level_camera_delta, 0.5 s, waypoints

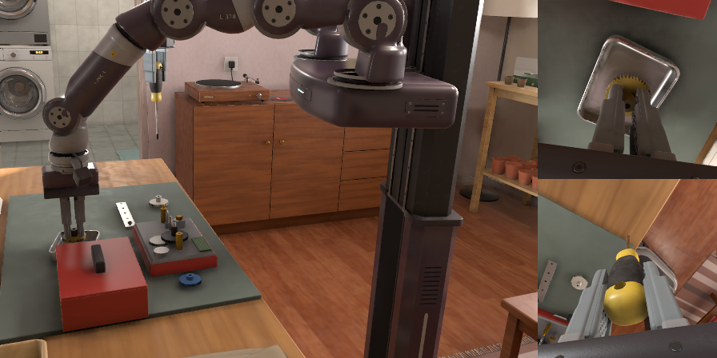R -282 208 1431, -1 100 0, 47 1 88, 32. L -352 433 963, -1 100 0, -92 0 -38, 12. Base. Camera 1331, 1 31 95, 100 -4 0

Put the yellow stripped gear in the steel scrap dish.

R500499499499500499468 L500518499500500501516 B500501500
